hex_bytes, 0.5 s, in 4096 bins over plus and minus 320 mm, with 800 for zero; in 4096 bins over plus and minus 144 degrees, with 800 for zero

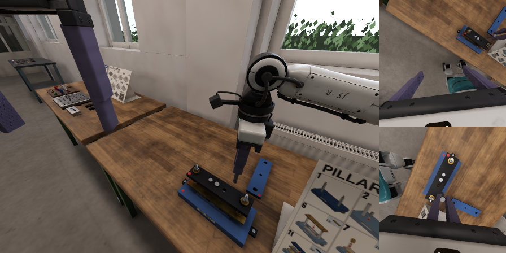R 141 314 268, 1 100 0, 33 -1 94, 17. L -183 99 165, 0 100 0, 100 0 2, 128. Base. Camera 528, 0 55 84, 100 0 0

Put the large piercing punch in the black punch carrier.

8857848327FF803806FF1800800800800800800000800800800
